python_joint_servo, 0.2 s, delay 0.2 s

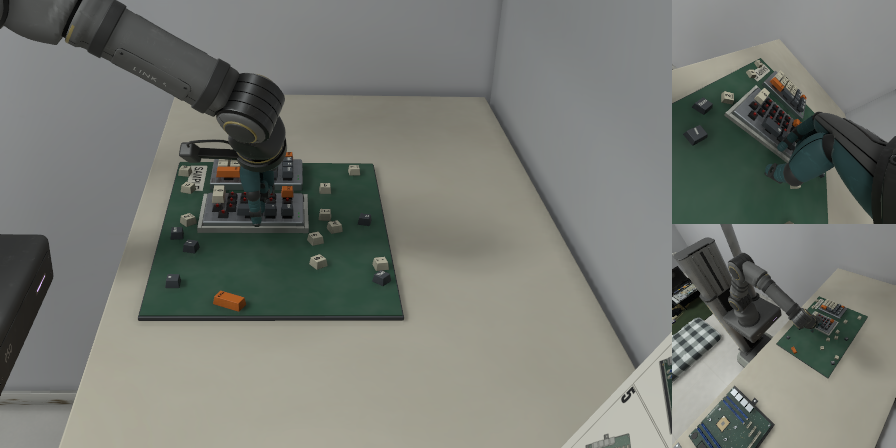R joints -5 22 -5 98 45 61 -104, 479 118 60, 0 0 -100, 14 99 0, 13, tips 13 21 105, 13 56 105, 5 36 58. Torso joints 425. Base. Camera 520 -911 607, 5 87 -48, 100 -4 3
arm.servo_j([-0.093, 0.387, -0.080, 1.712, 0.780, 1.072, -1.808])
arm.gripper.move(0.013)
arm.move_thumb(0.013, 0.021, 0.105)
arm.move_index(0.013, 0.056, 0.105)
arm.move_middle(0.005, 0.036, 0.058)
torso.move(0.425)
base.move(0.000, 0.000, 0.000)

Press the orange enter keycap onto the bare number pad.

arm.servo_j([0.121, 0.266, -0.204, 1.935, 0.830, 1.052, -1.936])
arm.gripper.move(0.012)
arm.move_thumb(0.013, 0.022, 0.105)
arm.move_middle(0.005, 0.035, 0.061)
